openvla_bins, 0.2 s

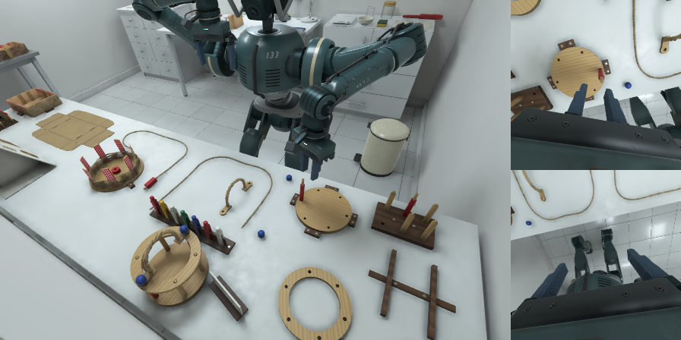R -126 -357 823, 8 72 69, -88 -28 38, 110. L 150 3 686, 7 73 68, -52 -56 64, 32. Base. Camera 1407, -7 -72 -69

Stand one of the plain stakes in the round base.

128 128 128 128 128 128 255 158 125 116 130 128 128 74 128 128 128
